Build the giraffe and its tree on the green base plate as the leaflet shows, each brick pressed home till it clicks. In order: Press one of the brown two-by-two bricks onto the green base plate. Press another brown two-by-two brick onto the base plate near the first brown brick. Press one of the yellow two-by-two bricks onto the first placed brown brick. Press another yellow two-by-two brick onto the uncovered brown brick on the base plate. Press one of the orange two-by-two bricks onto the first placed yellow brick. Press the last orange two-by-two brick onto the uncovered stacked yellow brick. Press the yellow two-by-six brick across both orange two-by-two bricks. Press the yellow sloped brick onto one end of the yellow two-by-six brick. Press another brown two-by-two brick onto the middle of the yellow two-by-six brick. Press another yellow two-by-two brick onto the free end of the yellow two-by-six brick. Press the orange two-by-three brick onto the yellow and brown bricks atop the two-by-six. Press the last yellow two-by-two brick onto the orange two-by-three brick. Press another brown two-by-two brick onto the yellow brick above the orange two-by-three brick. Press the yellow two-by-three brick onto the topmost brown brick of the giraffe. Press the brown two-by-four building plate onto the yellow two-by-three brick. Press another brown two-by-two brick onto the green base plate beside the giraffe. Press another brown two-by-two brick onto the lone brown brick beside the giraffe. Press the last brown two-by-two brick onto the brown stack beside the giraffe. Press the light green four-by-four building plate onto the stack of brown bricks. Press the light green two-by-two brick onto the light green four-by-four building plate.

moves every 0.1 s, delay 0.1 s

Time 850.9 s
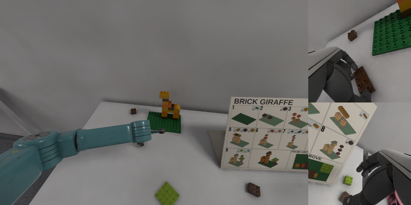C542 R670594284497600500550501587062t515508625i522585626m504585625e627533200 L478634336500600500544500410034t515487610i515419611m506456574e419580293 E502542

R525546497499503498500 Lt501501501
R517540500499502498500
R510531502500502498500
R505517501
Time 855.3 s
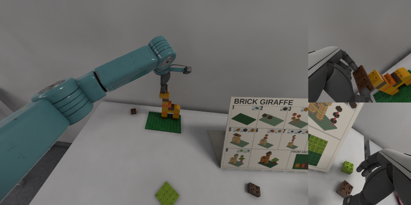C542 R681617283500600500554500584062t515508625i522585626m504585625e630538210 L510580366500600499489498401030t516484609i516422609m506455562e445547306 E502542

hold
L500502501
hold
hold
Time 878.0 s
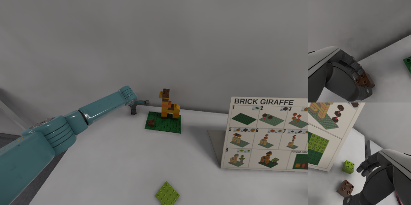C542 R681618283500600500553500585062t516508625i521585626m504585626e628551206 L468630381500600500518500402028t515477625i521433626m504433626e427572299 E502542

hold
Lm501512496
Lt503468488
hold
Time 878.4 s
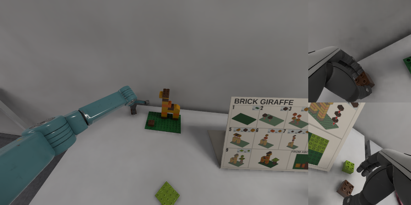C542 R681618283500600500553500585062t516508625i521585626m504585626e628551205 L468630381500600500518500402025t516474624i520434625m503434625e427572299 E502542

hold
L500495500
L500490500
L500483500
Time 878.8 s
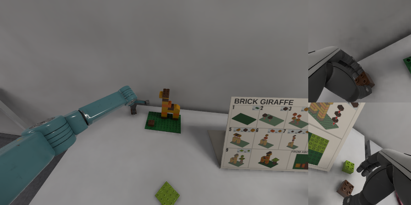C542 R681618283500600500553500585062t516508625i521585626m504585626e628551205 L468629381500600500518500402025t516474624i520434625m504434625e427572299 E502542

L501479499e494489503
L510478491500504500500
L521481481500509500500
L531485473500512500500
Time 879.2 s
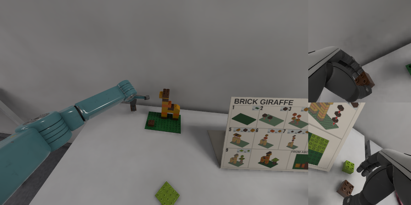C542 R681618283500600500553500585062t516508625i521585626m504585626e629551206 L468623380500600500518500402025t516474624i520434625m504434625e424569300 E502542

L537486468500514500500
L541491465499515500500
L540496465499514500500e505502500
L534502471499512500500
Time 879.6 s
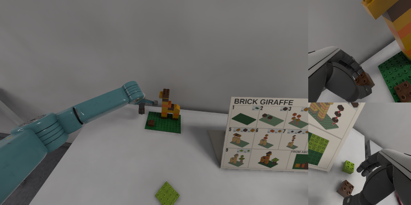C542 R681618283500600500553500585062t516508625i521585626m504585626e629551206 L484616366500600501497501400025t516474624i520434625m504434625e422570299 E502542

L525504478500509500500
L513504488500505500500
hold
L501500500
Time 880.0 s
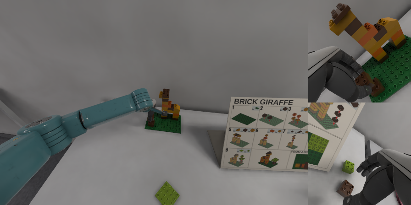C542 R681618283500600500553500585062t516508625i521585626m504585626e628551206 L494617357499600500484500401025t516474624i520434625m504434625e425571299 E502542

hold
hold
L500506500500501500500
L501513500500503500500
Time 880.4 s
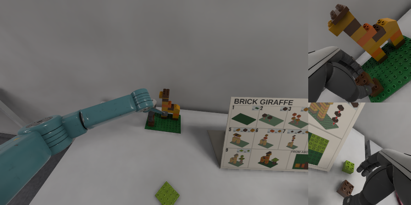C542 R681618283500600500553500585062t516508625i521585626m504585626e628551206 L495617356500600500483500401025t516474624i520434625m504434625e425571299 E502542

L501514500
L500510500
L500507500501500500500
L500507500
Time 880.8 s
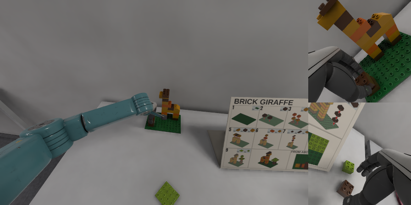C542 R681618283500600500553500585062t516508625i521585626m504585626e629551206 L495622356500600500481500402025t516474624i520434625m504434625e425573298 E502542

L499507500
L499508499
L498510499
R500500501 L497512498
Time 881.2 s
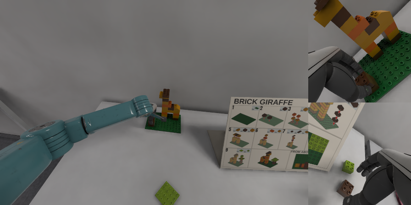C542 R681618283500600500553500585062t516508625i521585626m504585626e629551206 L495624357500600502481502402025t516474624i520434625m504434625e425574298 E502542

L498510498
hold
hold
R502518502500500501500t500506500i500496500m500494500 L499504499t501484496i500511497m500506498
R503534502t500511500i500491500m500489500 L500500500t500501500i500501500m500501500
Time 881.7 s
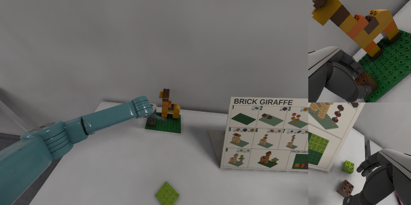C542 R681618283500600500553500585062t516508625i521585626m504585626e629551206 L495624357500600502480502402025t516474624i520434625m504434625e425575297 E502542

R504532501t500512500i500489500m500488500 L501499501499500501500i500499500m500499500
R502521500t499511500i500488500m500487500 L500498500t500501500i500498500m500498500
R500510499t499510500i500487500m500487500 L500497500t500501500i500498500m500497500
Rt500510500i500487500m500488500 L500495500i500498500m500497500
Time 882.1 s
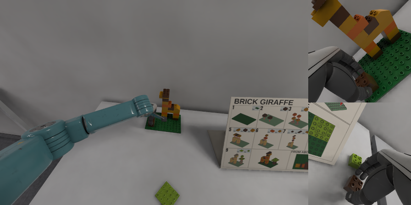C542 R682630283499600500553501585038t515520625i521574626m504572626e630551212 L495624356499600501480501402030t516477624i520432625m504432625e425574297 E502542

R500500500i500493499m500497499 L500487500t500507500i500492500m500492500
Rt501507498i500495498m500497498 L498480500t500512500i500487500m500488500e495489505
Rt502521494i500488496m500494497e501497502 L488479499m500489500
Rt503531489i499481493m500489496 L476481497t500506500i501494500
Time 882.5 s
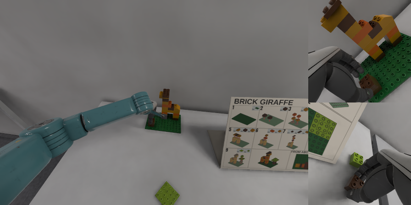C542 R682630283499600500553500585028t515523625i521566626m504566626e630551212 L495619356499600501480501402044t515483624i520424626m504424625e425572299 E502542

Rt503534487i499478492m501488495 L464481496
Rt503534487i499476491m501486495 L459481495
L456482494
L455483494
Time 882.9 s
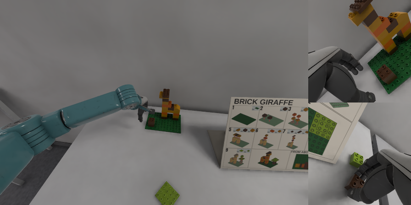C542 R682631283499600500553500585025t515525625i522566626m504566626e630550213 L482611355499600501480501402056t515489624i521418626m504418625e412569297 E502542

Ri498477492 L454485494e461487485
Rt503532488i498479492m500487495 L454486494
L454487494
Rt503530489i498480493m500488495 L454488494
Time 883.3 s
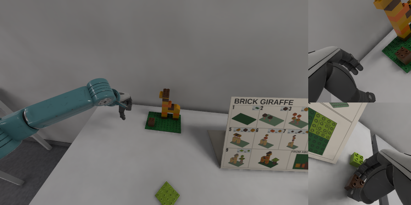C542 R682630283499600500553500585025t515525625i523565626m505565626e630550212 L465605353499600501480501402056t515489624i521418626m504418625e395564290 E502542

Rt504529490i498481493 L453491494
L454493494
L461496495
L471498496
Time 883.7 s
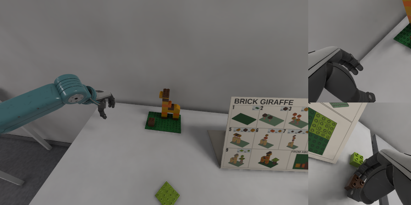C542 R682630283499600500553500585026t515525625i522565626m504565626e630550212 L443599350499600501480501402056t515489624i521418626m504418625e381559280 E502542

L484500498
hold
hold
hold
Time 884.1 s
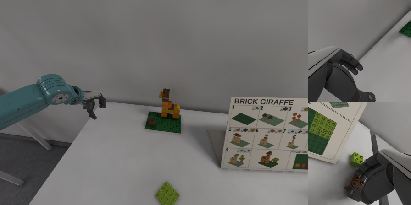C542 R682630283499600500553500585026t515525625i522565626m504565626e630550212 L435599349499600501480501402056t515489624i521418626m504418625e377557275 E502542

hold
Li500499500
Lt500502501i499496501m500505498
Lt500509501i498488501m500518489
Lt500517500i496484500m501532472
Lt500519498i495484498m502532461
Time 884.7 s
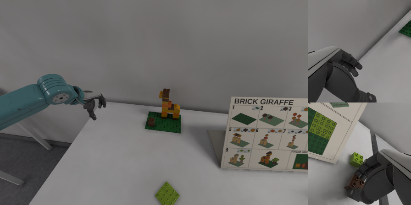C542 R682630283499600500553500585026t515525625i522565626m504565626e630550212 L435599349499600501480501402059t515495625i520410627m504431618e377557275 E502542

Lt500514498i496488497m501519462
Lm501507481
Lt500503499m501502493
Lm500500496
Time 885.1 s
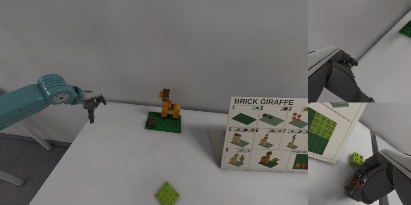C542 R682630283499600500553500585026t515525625i522565626m504565626e630550212 L435599349499600501480501402071t515512623i515395624m506456578e377557275 E502542

Lt500494501i500503501m500500496
R500496500 Lt500488501i500508501
R500490500e501495498 Lt500486500i500511501
R500483500e501492496 Lt500487495i500512499
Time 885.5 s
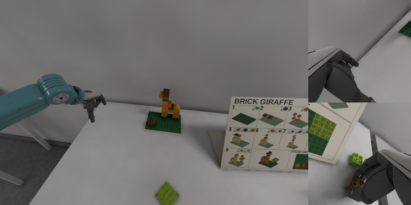C542 R682629283499600500553501585026t515525625i522565626m504565626e630550212 L435599349499600501480501402059t515503624i515401625m506457575e377557275 E502542

R499478501 Lt500488488i500513491
R496471502500499500500 L500500500t500493492i500512486
R492464503500498500500 Lt500497494i500504492
R486456505500498500500 Lt500497495i500501497
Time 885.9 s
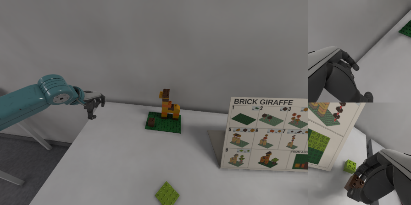C542 R681619284499600500553500585026t515525625i522565626m504565626e630548209 L435600349499600501481501402037t516489615i515418614m506457575e377558275 E502542

R480452507500498500500 Lt500494495i500502502m500500499
R474452509500497500500e497499488 Lt500499497i500502497
R470455512500497501500e498501493 Lt499499500i500502500
R465459514500497501500 Lt499497500i500503499m500500498
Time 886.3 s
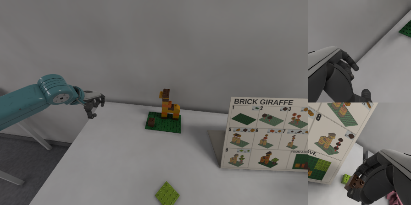C542 R672599287500600500549500587026t515525625i522565626m504565626e628546202 L435599349499600501480501402032t516486610i515420613m506457574e377557275 E502542

R461462515500497500500 Lt500501500i500500498m500500501
R458466515500497500500 Lm500500501
R457469516500497501500 Lt500503500
R455473518500497501500
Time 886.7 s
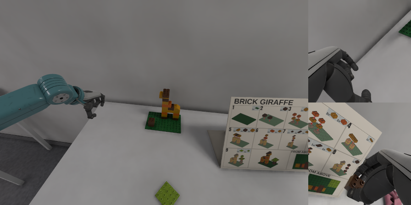C542 R656583293500600500546500589026t515525625i522565626m504565626e628545201 L435599349499600501480501402033t516486610i516420611m506457574e377557275 E502542

R453475518499497500500e506497516
R452477518499497500500e505497520
R451479519500497501500
R450482519500497501500
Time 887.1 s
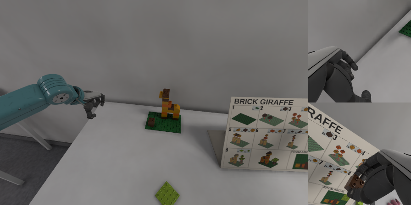C542 R636573301500600500542500591026t515525625i522565626m504565626e630543207 L435599349499600501481501402034t515487611i515420611m506457574e377558275 E502542

R450484519
R450485519500497500500
R449486519500497500500
R448489519500497501500
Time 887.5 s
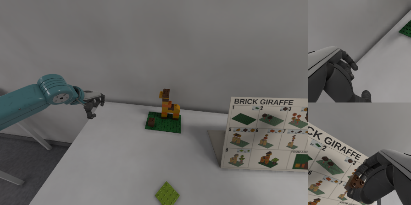C542 R615566309500600500539500592026t515525625i522565626m504565626e632539220 L435599349499600501481501402034t515487611i515420611m506457574e377557275 E502542

R448490520500497501500
R448491520500497500500
R451492518500497500500e491485544
R469496511t505529490i498481493m500489496e493489527 Le499498499
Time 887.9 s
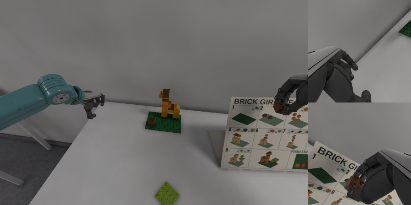C542 R593562318500600500535500594026t515525625i522565626m504565626e631534238 L435599349499600501481501402034t515487611i515420611m506457574e377558275 E502542

R489499504
hold
hold
hold
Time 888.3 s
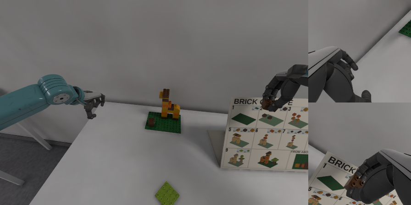C542 R587562320499600500534501594026t517524625i521565626m504564625e629531246 L435600349499600501480501402034t515487611i515420611m506457574e377557275 E502542

R479498508500499500500
R458497516500498500500t501529490
R446497521500497500500e476485547
R446497521500497500500e473484546
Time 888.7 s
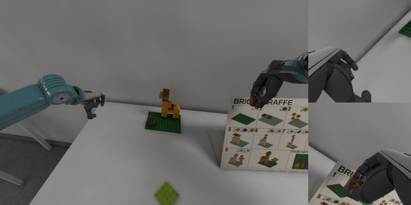C542 R576561324499600499532501595026t517524625i521565626m504564625e626529254 L435600349499600501481501402034t515487611i515420611m506457574e377557275 E502542

R447498519500497500500e469485544
R448500519500497500500
R447502520501497500500
R447503520501497501500
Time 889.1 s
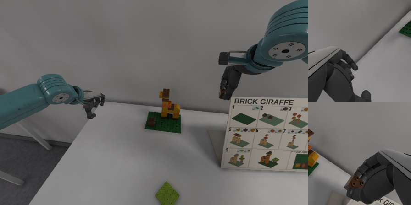C542 R554560333500600499528501596026t517524625i521565626m504564626e613523273 L435599349499600501481501402034t515487611i515420611m506457574e377557275 E502542

R448505520501497501500
R448506519500497500500e457497530
R448508519500497500500e456497526
R448510519e454499523
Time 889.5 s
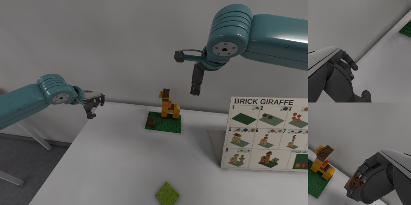C542 R532562341500600499524501597026t517524625i521565626m504564626e596521287 L435599349499600501481501402034t515487611i515420611m506457574e377557275 E502542

R449514519501498500500
R450516519501497500500
R451520519501497501500t500529490
R454524518501497501500
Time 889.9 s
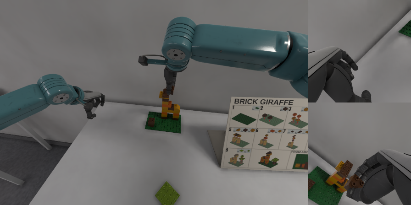C542 R510568350500600499521501598026t517524625i521565626m504564626e576523297 L435599349499600501481501402034t515487611i515420611m506457574e377557275 E502542

R459532516500497500500
R467540513500497500500e466520505
R481548508e481523503
R494553503e494527502
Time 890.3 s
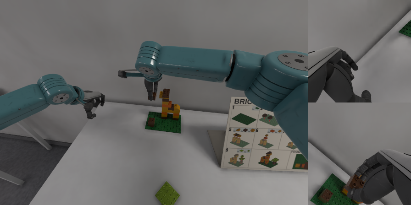C542 R494583356500600499517501599026t515524625i521565626m504565626e558530301 L435599349499600501481501402034t515487611i515420611m506457574e377557275 E502542

R500557501e499530501
R501555500e498529500
R500546500e498525498
R500534500e497519498
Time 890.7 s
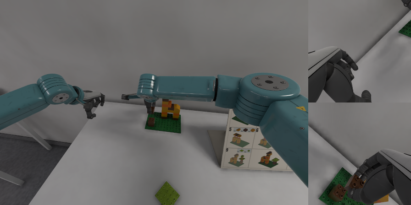C542 R494605356500600499517501599026t515524625i521565626m504565626e556542301 L435599349499600501480501402034t515487611i515420611m506457574e377557275 E502542

R501519500
hold
hold
R500499500
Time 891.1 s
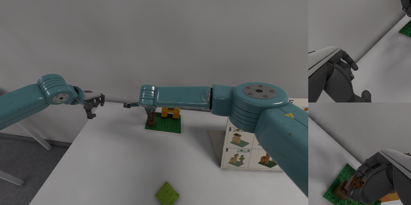C542 R494612356499600499517501599026t515524625i521565626m504565626e555547301 L435599349499600501480501402034t515487611i515420611m506457574e377557275 E502542

hold
R500503501500498500500
R501509501500496500500
R501512501
R501511501500498500500
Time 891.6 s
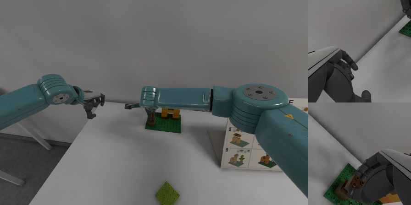C542 R494614357499600499514501599026t515524625i521565626m504565626e555548301 L435599349499600501480501402034t515487611i515420611m506457574e377557275 E502542

R500509500
R500508500
R500507500
R500507499
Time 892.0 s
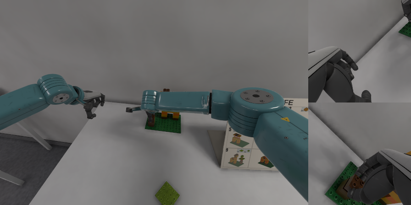C542 R494618357500600499512501599026t515524625i521565626m504565626e555551300 L435599349499600501480501402034t515487611i515420611m506457574e377557275 E502542

R501509499
R502511499t503530490m501490496
R502510498
R502510498
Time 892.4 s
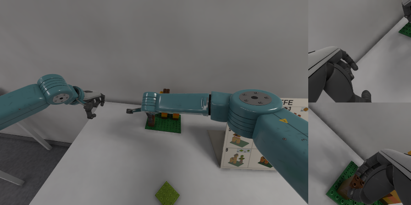C542 R494620357499600500512500599026t515524625i521565625m504564625e555552300 L435599349499600501480501402034t515487611i515420611m506457574e377557275 E502542

Rt503532489i498480493m500489496
Rt503533488i499479492m500488495
hold
R502509499t502525492i500484495m500491497 L501500500
R501504499t500509498i499494498m500497499 L504501492500505500500
R500500500t499500500i499501500m500501500 L507501482500511500500
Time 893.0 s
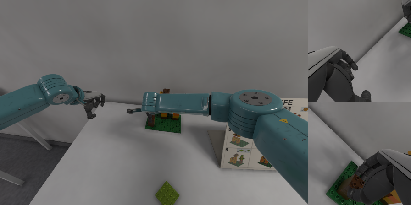C542 R494620357499600500512500599026t515524624i522565625m504564625e555552300 L435599349499600501480501402034t515487611i515420611m506457574e377557275 E502542

R499499500t500499500i499501500m500501500 L511502475500516500500
R500498500t500499500i499502500m500502500 L515502472500518500500
R500497500t500498500i499502500m500502500 L517504471500519500500
R500494500t500496500i499506500m500506500 L518505471500520500500
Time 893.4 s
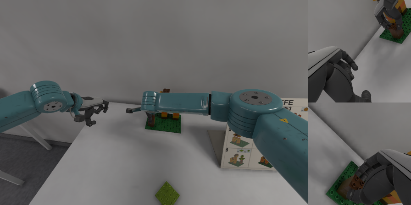C542 R494619357500600499512501599031t515521625i521567626m504567626e555552300 L440600338499600502458501409034t515487611i515420611m506457574e374556270 E502542

R500487500t500491500i500511500m500511500e500489502 L518505472499520500500
R500479500t500488500i501515500m500515500 L519505472499519500500
R500470500i501513500m500513500 L520506473500519500500
R500463500 L520507474500520500500
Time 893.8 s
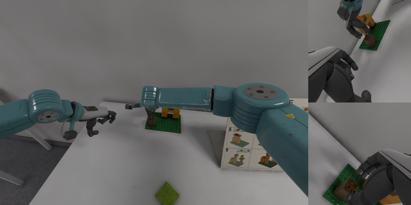C542 R494612357500600499512501599054t515512625i521580626m504580626e556548301 L448602326499600502434501425034t515487611i515420611m506457574e372556267 E502542

R500454501i500503500 L521507475499520500500
R500448500e503470501 L522507475499519500500
R501446498 L523507475499519500500e504503507
R503447494 L523507476500519500500
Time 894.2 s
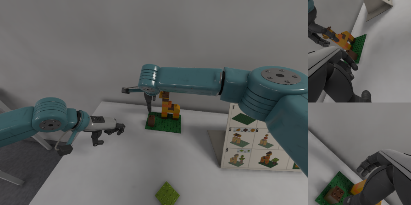C542 R494592357499600499512501599062t515508625i521585626m504585626e558538301 L457605315499600501415500447034t515487611i515420611m506457574e372558268 E502542

R512452485 L523507477500519500500
R522460476 L523508477499519500500
R533468472499501500500 L524508477499520500500
R540474473e543483489 L525508478500520500500
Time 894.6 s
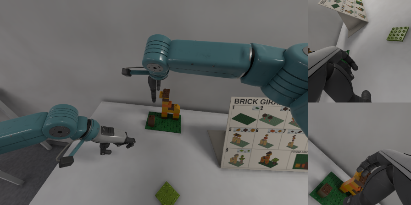C542 R500573349499600500512500599062t515508625i521585626m504585626e565527300 L466608305500600501404500473034t515487611i515420611m506457574e376560272 E502542

R544479474e544485486 L525508479500519500500
R547483475500501499500 L525508479499519500500
R549487476 L525509479499519500500
R551489478 L526509480500519500500
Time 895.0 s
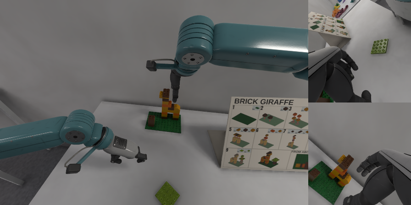C542 R516565340500600500513500599062t515508625i521585626m504585626e584521294 L475611297500600501400500497034t515487611i515420611m506457574e383565278 E502542

R551491479499501500500 L526509481500519500500
R552493479e545501468 L527509482500519500500
R552495480e544503464 L527510482499519500500
R552496481e541506461 L528510483499520500500
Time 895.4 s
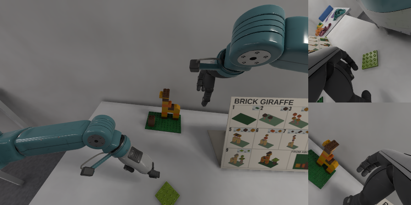C542 R540561329499600500514500599062t515508625i521585626m504585626e604521282 L488616288500600501404500529034t515487611i515420611m506457574e393570286 E502542

R552498481499501500500e538509458 L528511484500520500500
R549499483 L526510486500518500500
R531499489 L516506490500511500500
R511499496 L506502496
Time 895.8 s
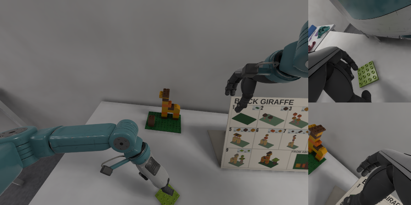C542 R561560321499600499515501599062t515508625i521585626m504585626e620525264 L499620281500600500415500553034t515487611i515420611m506457574e408574292 E502542

hold
hold
hold
hold
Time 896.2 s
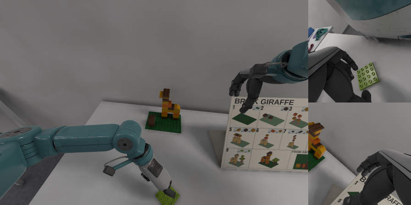C542 R562559321499600499515501599062t515508625i521585626m504585626e622526261 L499620281500600500416500554034t515487611i515420611m506457574e410575293 E502542

R522501494 L511505495500508500500
R544501487 L523509490500515500500
R555503482500501500500 L526509489500516500500
R554503483 L519507493500512500500
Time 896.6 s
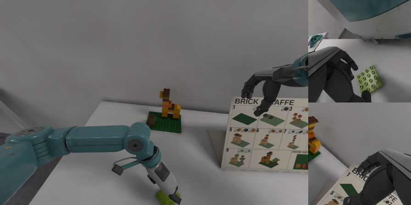C542 R574560317499600499515501599062t515508625i521585626m504585626e626528253 L505622278500600500424500565034t515487611i515420611m506457574e416576294 E502542

R552504485 L509504497500507500500
R552506485
R554508485500501500500 L500500500500500500500
R553508486
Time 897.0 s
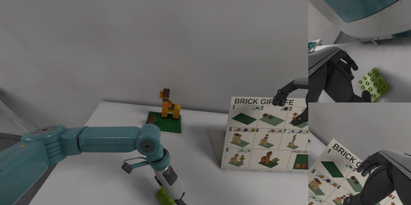C542 R593562311499600499516501599062t515508625i521585626m504585626e632535232 L509624277500600500430500572034t515487611i515420611m506457574e424577296 E502542

R553510487 L500500500
R553511487500501499500
R553513488e496511472 Le500500499
R552514488 Le500496501
